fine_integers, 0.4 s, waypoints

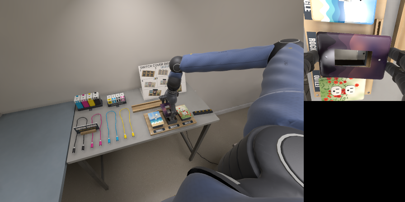R 604 -493 966, 11 -3 -99, 96 -25 11, 123, tips 0 -76 177, 15 70 178, -15 70 178. Base. Head -32 43. Camera 124 -54 1645, 62 -38 -69, -53 -85 0
60445,-49252,96646,24164,18612,1054,12268,0,-7560,17675,1517,6957,17816,-1517,6958,17798,0,0,0,-5572,7503

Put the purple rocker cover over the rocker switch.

58301,-50723,93969,24869,19191,208,10844,0,-6852,17781,1517,6427,17872,-1517,6432,17853,17,0,0,-5569,7502
